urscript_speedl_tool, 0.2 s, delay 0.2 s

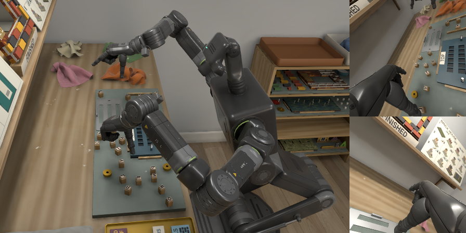R -209 682 1231, -40 92 -4, -92 -40 -1, 72, tips 15 -12 123, 16 106 124, 6 44 75, -10 40 67, -22 39 60. L -123 752 874, 0 100 0, 82 0 -57, 72, tips 15 12 123, 15 -105 124, 6 -44 75, -10 -40 66, -21 -39 60. Base. Camera 894, 5 58 81, 100 -8 0

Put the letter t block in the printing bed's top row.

speedl(in_tool([-0.139, -0.071, 0.072, 0.51, -0.18, 0.83]), a=5) # right
rq_move(64) # right
set_thumb([0.000, 0.000, 0.000]) # right
set_index([0.000, 0.000, 0.000]) # right
set_middle([0.000, 0.000, 0.000]) # right
set_ring([0.000, 0.000, 0.000]) # right
set_little([0.000, 0.000, 0.000]) # right
speedl(in_tool([0.000, 0.000, 0.000, 0.00, 0.00, 0.00]), a=5) # left
rq_move(64) # left
set_thumb([0.000, 0.000, 0.000]) # left
set_index([0.000, 0.000, 0.000]) # left
set_middle([0.000, 0.000, 0.000]) # left
set_ring([0.000, 0.000, 0.000]) # left
set_little([0.000, 0.000, 0.000]) # left
set_base([0.000, 0.000, 0.00])
